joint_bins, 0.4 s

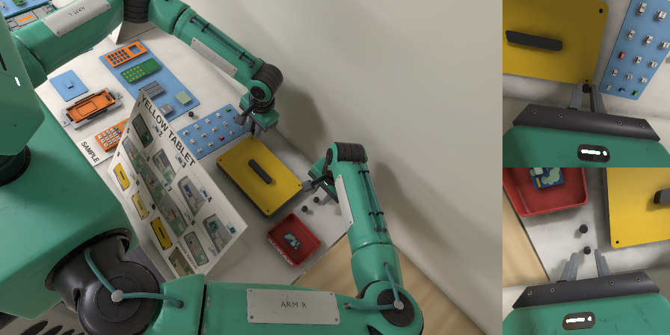R joints 86 46 -102 93 87 -76 48, 618 -270 48, -1 0 -100, 0 100 0, 32. L joints 90 14 -105 85 92 -76 70, 606 -1 67, -1 0 -100, 0 100 0, 16. Torso joints 615. Base. Camera 113 -391 948, 40 30 -87, 74 -66 11

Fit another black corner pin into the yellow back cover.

127 128 128 128 126 129 129 75 128 127 128 127 128 128 128 0 128 128 128 128
